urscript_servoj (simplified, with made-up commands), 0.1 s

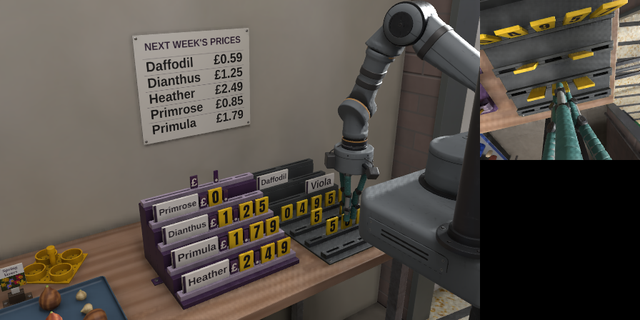R joints 89 -103 49 112 -6 22 -21, 404 -70 53, 1 0 -100, 50 -86 0, 12. Torso joints 822. Base. Camera -351 717 623, 80 -48 -36, -52 -86 -2
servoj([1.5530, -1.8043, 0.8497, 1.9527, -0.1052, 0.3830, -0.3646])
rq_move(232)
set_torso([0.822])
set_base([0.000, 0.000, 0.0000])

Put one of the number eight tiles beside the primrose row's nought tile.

servoj([1.5457, -1.7981, 0.8040, 1.9689, -0.1136, 0.4166, -0.3725])
rq_move(254)
set_base([0.000, 0.000, -0.0002])
